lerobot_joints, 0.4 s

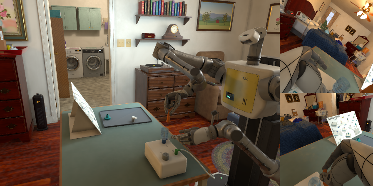R joints 101 44 -88 129 -130 96 -7, 543 -45 244, 50 42 -75, 64 -76 0, 0, tips 16 38 134, 17 59 135, 7 49 68, -11 46 60. L joints 7 24 -14 133 -164 57 -89, 545 60 168, 46 -82 -34, -87 -49 0, 39, tips 12 -13 134, 16 -89 135, 7 -48 80, -11 -43 71. Torso joints 656. Base. Camera 1042 799 658, -35 -89 -31, -93 36 2
{"right_j1.pos": 101.5, "right_j2.pos": 43.8, "right_j3.pos": -87.7, "right_j4.pos": 129.4, "right_j5.pos": -129.6, "right_j6.pos": 96.5, "right_j7.pos": -7.3, "right_grip.pos": 0, "right_thumb_x.pos": 16.5, "right_thumb_y.pos": 37.7, "right_thumb_z.pos": 133.6, "right_index_x.pos": 17.5, "right_index_y.pos": 59.1, "right_index_z.pos": 135.2, "right_middle_x.pos": 7.2, "right_middle_y.pos": 48.5, "right_middle_z.pos": 68.1, "right_ring_x.pos": -11.0, "right_ring_y.pos": 46.3, "right_ring_z.pos": 60.1, "left_j1.pos": 7.2, "left_j2.pos": 23.7, "left_j3.pos": -13.9, "left_j4.pos": 133.4, "left_j5.pos": -164.2, "left_j6.pos": 56.8, "left_j7.pos": -88.8, "left_grip.pos": 38, "left_thumb_x.pos": 12.4, "left_thumb_y.pos": -13.0, "left_thumb_z.pos": 133.9, "left_index_x.pos": 16.3, "left_index_y.pos": -88.9, "left_index_z.pos": 135.3, "left_middle_x.pos": 7.2, "left_middle_y.pos": -47.6, "left_middle_z.pos": 80.1, "left_ring_x.pos": -10.9, "left_ring_y.pos": -43.3, "left_ring_z.pos": 71.1, "t1.pos": 655.5, "forward.pos": 0.0, "left.pos": 0.0, "turn_left.pos": 0.0}

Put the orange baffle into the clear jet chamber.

{"right_j1.pos": 101.2, "right_j2.pos": 42.5, "right_j3.pos": -88.1, "right_j4.pos": 128.2, "right_j5.pos": -130.2, "right_j6.pos": 96.1, "right_j7.pos": -7.1, "right_grip.pos": 0, "right_thumb_x.pos": 17.5, "right_thumb_y.pos": 45.7, "right_thumb_z.pos": 131.6, "right_index_x.pos": 18.5, "right_index_y.pos": 51.1, "right_index_z.pos": 133.2, "right_middle_x.pos": 7.1, "right_middle_y.pos": 48.4, "right_middle_z.pos": 68.0, "right_ring_x.pos": -11.0, "right_ring_y.pos": 46.3, "right_ring_z.pos": 60.1, "left_j1.pos": 7.2, "left_j2.pos": 23.8, "left_j3.pos": -13.9, "left_j4.pos": 133.4, "left_j5.pos": -164.2, "left_j6.pos": 56.7, "left_j7.pos": -88.8, "left_grip.pos": 38, "left_thumb_x.pos": 12.8, "left_thumb_y.pos": -12.8, "left_thumb_z.pos": 134.0, "left_index_x.pos": 16.3, "left_index_y.pos": -89.1, "left_index_z.pos": 135.3, "left_middle_x.pos": 7.1, "left_middle_y.pos": -47.6, "left_middle_z.pos": 80.2, "left_ring_x.pos": -11.0, "left_ring_y.pos": -43.5, "left_ring_z.pos": 70.6, "t1.pos": 655.7, "forward.pos": 0.0, "left.pos": 0.1, "turn_left.pos": 0.0}
